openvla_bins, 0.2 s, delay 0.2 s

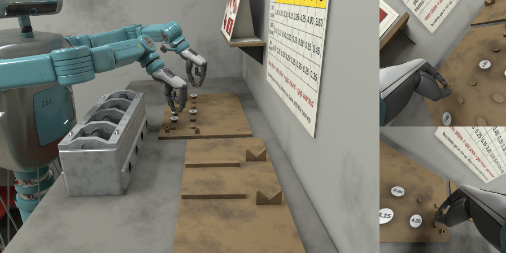R -43 -62 1095, 4 93 37, 90 13 -42, 2, tips 15 35 124, 16 59 125, 7 45 64. L 30 -172 1303, 4 93 37, -95 -7 29, 3, tips 15 -33 124, 16 -57 125, 7 -45 63. Base. Camera 430, -4 -93 -38

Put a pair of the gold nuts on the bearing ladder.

128 128 128 128 128 128 0 128 128 128 128 128 128 128 128 128 128 128 128 128 128 128 0 128 128 128 128 128 128 128 128 128 131 84 137
